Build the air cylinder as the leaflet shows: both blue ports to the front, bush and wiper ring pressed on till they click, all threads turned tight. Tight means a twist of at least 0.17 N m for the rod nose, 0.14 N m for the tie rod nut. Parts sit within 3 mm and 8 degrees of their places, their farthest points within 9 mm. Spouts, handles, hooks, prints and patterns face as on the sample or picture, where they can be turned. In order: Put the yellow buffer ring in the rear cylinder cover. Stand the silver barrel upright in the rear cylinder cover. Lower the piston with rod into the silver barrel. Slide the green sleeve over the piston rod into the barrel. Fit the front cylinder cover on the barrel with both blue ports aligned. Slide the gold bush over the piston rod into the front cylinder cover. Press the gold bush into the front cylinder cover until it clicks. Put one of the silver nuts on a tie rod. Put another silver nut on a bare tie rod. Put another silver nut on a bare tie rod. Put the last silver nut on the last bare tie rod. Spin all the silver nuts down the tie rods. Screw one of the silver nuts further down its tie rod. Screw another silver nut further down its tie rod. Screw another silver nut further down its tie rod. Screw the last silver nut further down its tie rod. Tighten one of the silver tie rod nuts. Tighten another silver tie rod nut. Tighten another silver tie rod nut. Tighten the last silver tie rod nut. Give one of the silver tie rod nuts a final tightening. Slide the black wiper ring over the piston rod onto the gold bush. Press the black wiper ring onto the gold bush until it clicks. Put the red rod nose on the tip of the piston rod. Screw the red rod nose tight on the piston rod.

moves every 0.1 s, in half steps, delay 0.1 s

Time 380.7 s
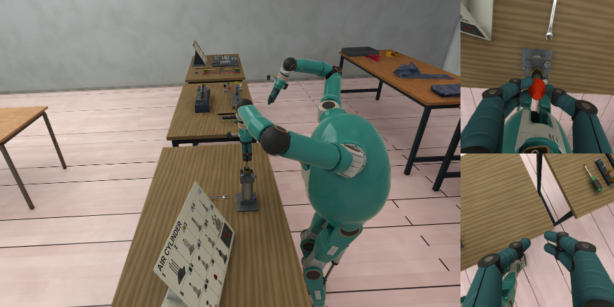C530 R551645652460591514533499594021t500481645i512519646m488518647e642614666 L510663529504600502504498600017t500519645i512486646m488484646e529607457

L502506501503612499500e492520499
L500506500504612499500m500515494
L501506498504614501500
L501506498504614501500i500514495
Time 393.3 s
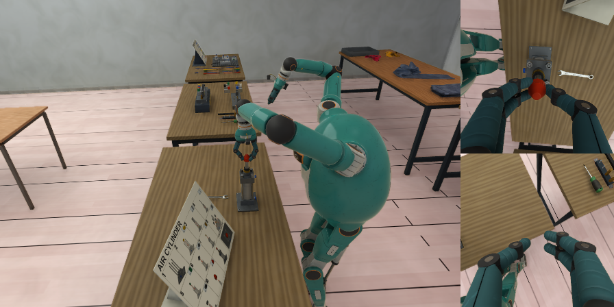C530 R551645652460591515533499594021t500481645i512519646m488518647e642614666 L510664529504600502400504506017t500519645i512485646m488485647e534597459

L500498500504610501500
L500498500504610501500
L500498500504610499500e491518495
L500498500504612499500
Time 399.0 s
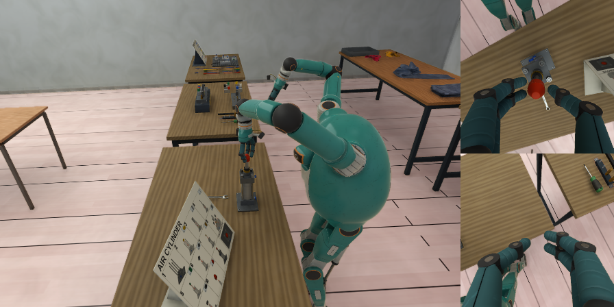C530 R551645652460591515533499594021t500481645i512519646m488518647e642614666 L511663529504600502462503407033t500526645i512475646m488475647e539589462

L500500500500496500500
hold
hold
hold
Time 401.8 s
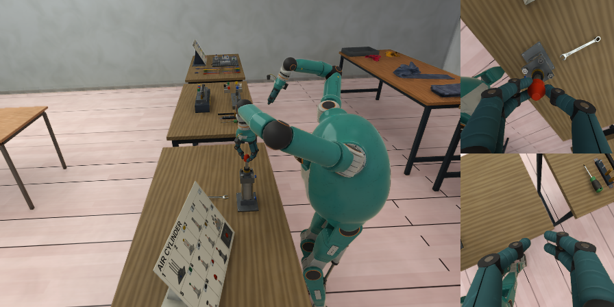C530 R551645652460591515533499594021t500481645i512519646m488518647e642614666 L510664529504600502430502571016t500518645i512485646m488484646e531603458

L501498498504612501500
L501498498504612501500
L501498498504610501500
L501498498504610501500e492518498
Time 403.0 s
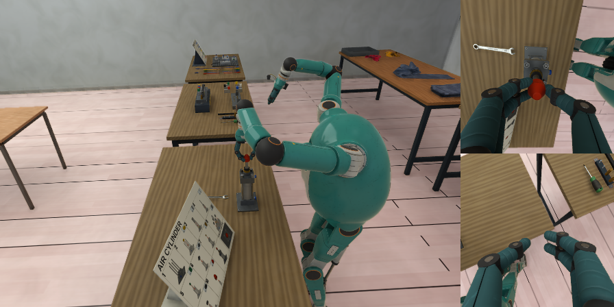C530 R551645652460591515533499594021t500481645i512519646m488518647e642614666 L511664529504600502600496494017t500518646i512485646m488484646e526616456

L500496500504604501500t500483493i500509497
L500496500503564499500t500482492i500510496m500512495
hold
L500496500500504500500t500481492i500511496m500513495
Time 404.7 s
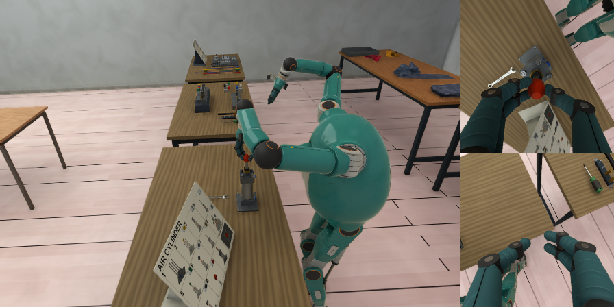C530 R551645652460591515533499594021t500481645i512519646m488518647e642614666 L511664529504600502579498439017t500518646i512484646m488484647e524619457

L500494500498492499500t500502500i500497500m500497500
L500498500498454499500t500503499i500496499m500496499
L500502500496412499500t500505499i500493499m500493499e507482498
L500502500496392499500t500506499i500494500m500494500
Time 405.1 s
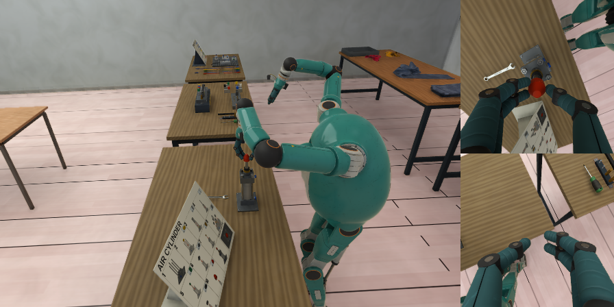C530 R551645652460591515533499594021t500481645i512519646m488518647e642614666 L510663529504600502591497459025t500522646i512481646m488480646e525618457

L500500500496390499500t500503500
L501502498496390499500
L501500498496388499500e509476499
L500500500496388499500
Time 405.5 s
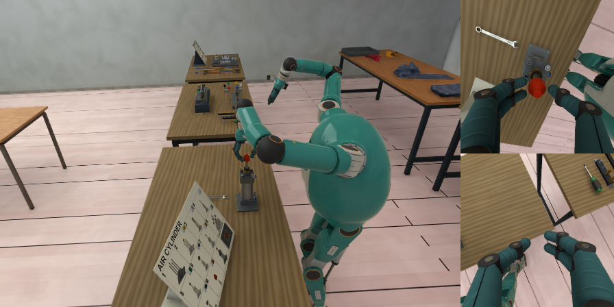C530 R551645652460591515533499594021t500481645i512519646m488518647e642614666 L510663529504600502587495550033t500526646i512476646m488475647e527613456

L500500500496390499500
L500498500496390501500e510476501
L500498500496396501500
L500500500498436499500
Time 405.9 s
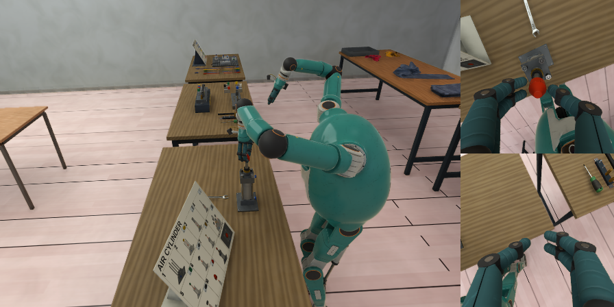C530 R551645652460591515533499594021t500481645i512519646m488518647e642614666 L510663529504600502532497595033t500526646i512476646m488475647e528609457

L501500498500476500500
hold
hold
L499500502
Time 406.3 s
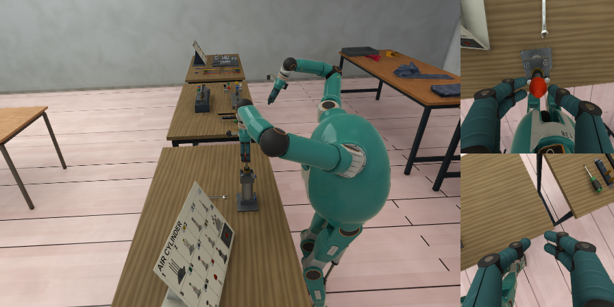C530 R551645652460591515533499594021t500481645i512519646m488518647e642614666 L510663529504600502513497599033t500526646i512476646m488475647e529608456

hold
L500502500t500495500i500504500m500505500
L500506500
L500506500t500495500i500504500m500505500
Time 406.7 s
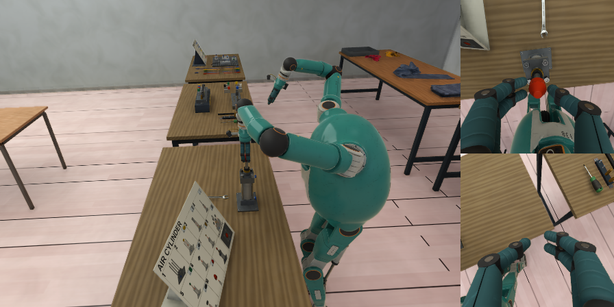C530 R551645652460591515533499594021t500481645i512519646m488518647e642614666 L510664529504600502513497599029t500524646i512477646m488477647e529608457

L500504500t500499500i500504500m500505500
Li500504500m500505500
Lt500501500i500504500m500505500
Li500504500m500505500
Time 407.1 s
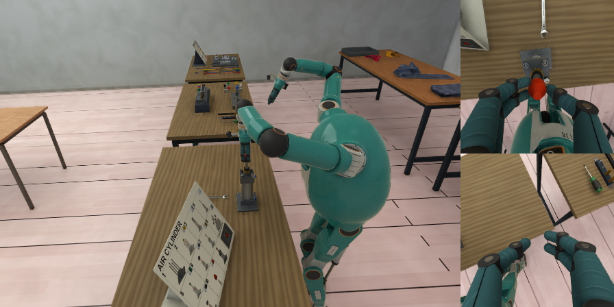C530 R551645652460591515533499594021t500481645i512519646m488518647e642614666 L510664529504600502513498599023t500522646i512483646m488483647e529608457

L500504500i500504501m500500499
L500508500500520500500i500505500
L500510500502556501500t500493498i500504499m500505498
L502508501502580501500t500481493i500512494m500515495
L502508501502588501500t500478491i500515493m500517494
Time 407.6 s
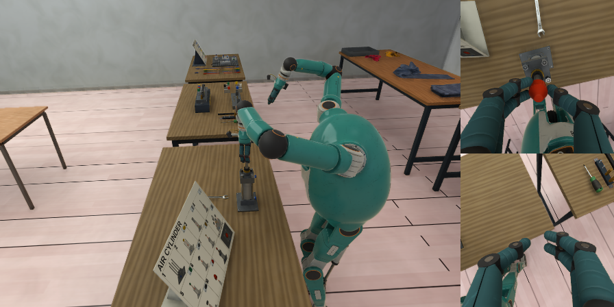C530 R551645652460591515533499594021t500481645i512519646m488518647e642614666 L510666529504600502532497595021t500523646i512485647m488484646e528610456

L502508501504588499500t500478490i500518491m500515494
L500510500504590499500t500476489i500520491m500517493
L500508500502590501500t500473487i500522490m500519492
L501508503502586501500t500470484i500524488m500521490
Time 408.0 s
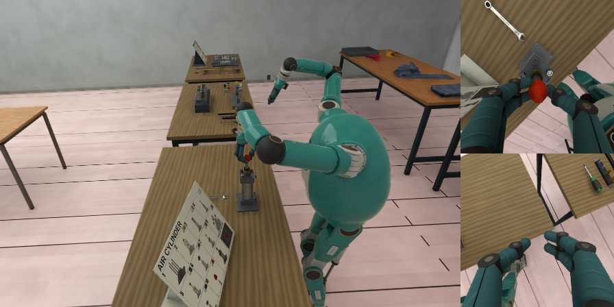C530 R551645652460591515533499594021t500481645i512519646m488518647e642614666 L510667529504600502588496547016t500520645i512486646m488488645e526616456

L501508503503564499500t500469483i500525487m500522489
L502510501503542499500m500522490
L502510501502532501500
L502510501500532500500
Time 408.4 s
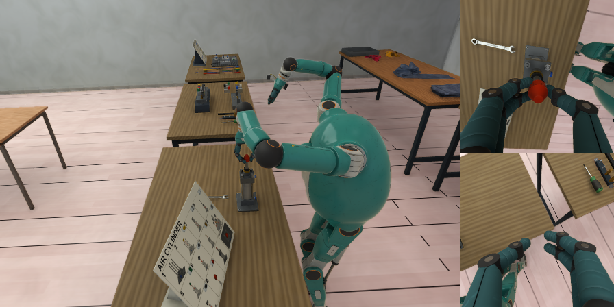C530 R551645652460591515533499594021t500481645i512519646m488518647e642614666 L510667529504600502600496506015t500519644i512486646m488488645e525619456

L502510501501532498500
L502510501501530498500
L502512501501530498500
L502510501500530500500
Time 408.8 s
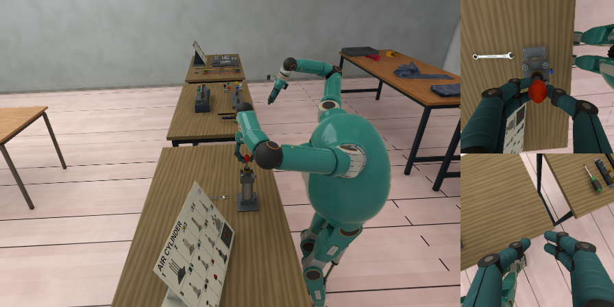C530 R551645652460591515533499594021t500481645i512519646m488518647e642614666 L510667529504600502599497487015t500519644i512486646m488488645e524620456

L502510501500532500500
L502512501501532498500
L502512501501530498500
L502510501501530498500
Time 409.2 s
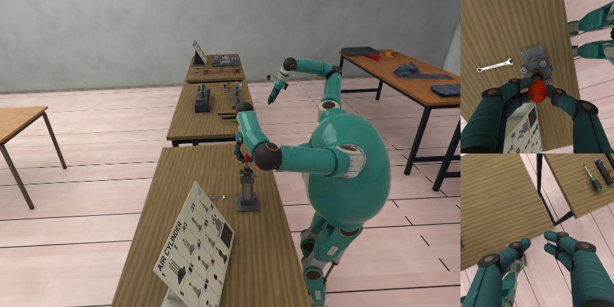C530 R551645652460591515533499594021t500481645i512519646m488518647e642614666 L510667529504600502593497463015t500519644i512486646m488488644e524621456

L502510501501532498500
L502512501501532498500
L502512501501528498500
L502512501501518498500
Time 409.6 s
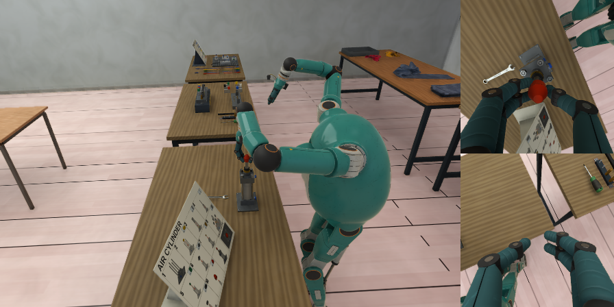C530 R551645652460591515533499594021t500481645i512519646m488518647e642614666 L510667529504600502584498445015t500519644i512486646m488488644e524622456

hold
hold
L502500501t500477489i500520491m500517493
L502498501t500492497i500507497m500506498
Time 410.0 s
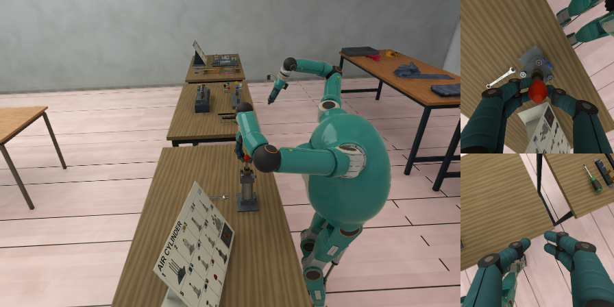C530 R551645652460591515533499594021t500481645i512519646m488518647e642614666 L510667529504600502579498439015t500519644i512486646m488488645e523623456

L502500501500502500500t500501500i500499500m500499500
Lt500502500i500498500m500498500
Lt500502500i500497500m500497500
L501500503500498500500t500503500i500497500m500496500
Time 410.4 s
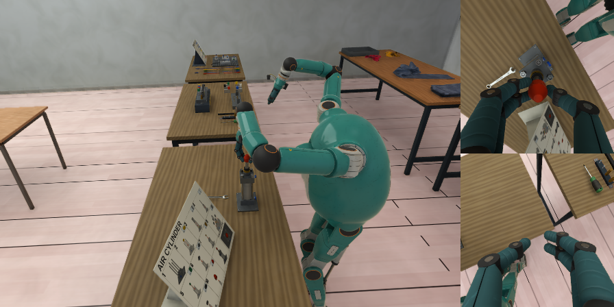C530 R551645652460591515533499594021t500481645i512519646m488518647e642614666 L510667529504600502579498439020t500522644i512483646m488486645e523623456

L501492503500490500500t500508500i500489500m500487501
L500482500500480500500t500506501m500485501
L500470500500464500500m500488501
L500460500500452500500m500496501
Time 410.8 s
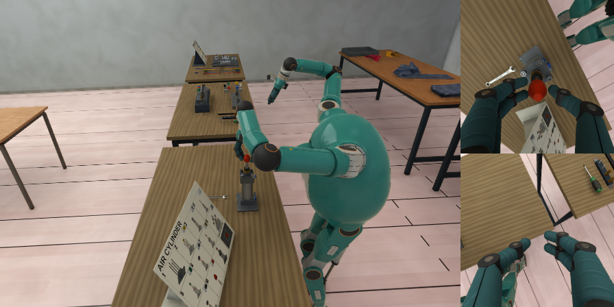C530 R551645652460591515533499594021t500481645i512519646m488518647e642614666 L511665529504600502583498445035t500528645i512475646m488476646e524621457

L498452499501454503500i500499500
L503452499505466506500
L513458492506480508500
L529466482507490511500
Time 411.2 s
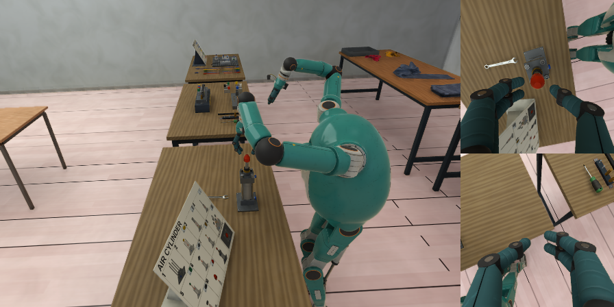C530 R551645652460591515533499594021t500481645i512519646m488518647e642614666 L511655529501600504596500474040t500529645i512472646m488472647e526615456

L552474468512492516500
L570482459516492524500e546478420
L567490460514492521500
L553494471510494514500
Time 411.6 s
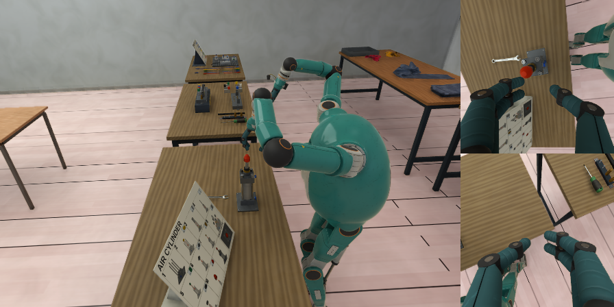C530 R551645652460591514533500594021t500481645i512519646m488518647e642614666 L521649523487598512597515482040t500529645i512472646m488472647e533611444

L528500486505498506500
L508500496
hold
hold
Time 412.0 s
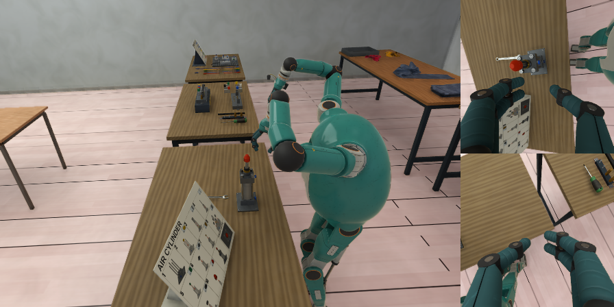C530 R551645652460591515533499594021t500481645i512519646m488518647e642614666 L528648519480597516596523485040t500529645i512472646m488472647e537610437

hold
hold
L498502499
L498506499
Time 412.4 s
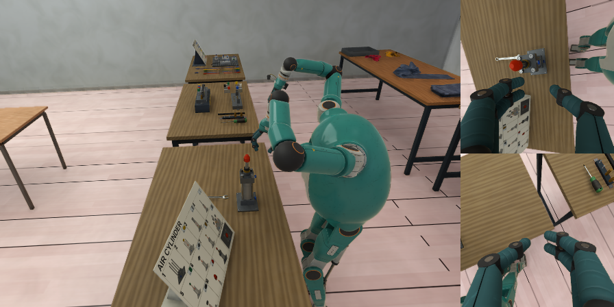C530 R551645652460591515533499594021t500481645i512519646m488518647e642614666 L528648519480597516596522485040t500529645i512472646m488472647e537610437

hold
hold
hold
hold
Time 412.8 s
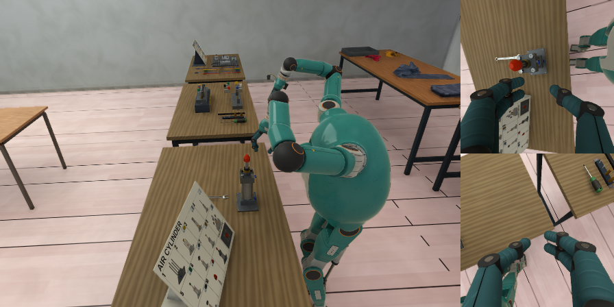C530 R551645652460591515533499594021t500481645i512519646m488518647e642614666 L528649519480597516596522485040t500529645i512472646m488472647e537610437

hold
hold
hold
hold
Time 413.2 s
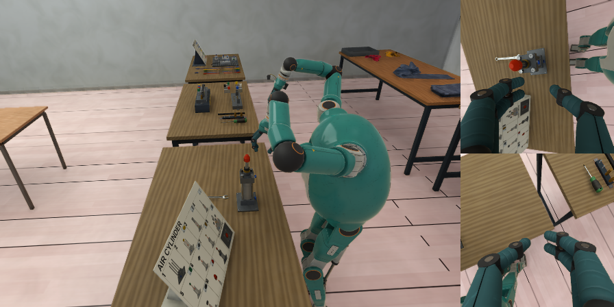C530 R551645652460591515533499594021t500481645i512519646m488518647e642614666 L528649519480597516596522485040t500529645i512472646m488472647e537610437

hold
hold
hold
hold
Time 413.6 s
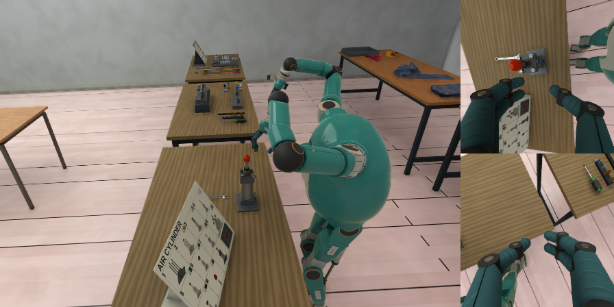C530 R551645652460591515533499594021t500481645i512519646m488518647e642614666 L528649519480597516596522485040t500529645i512472646m488472647e537610437

done
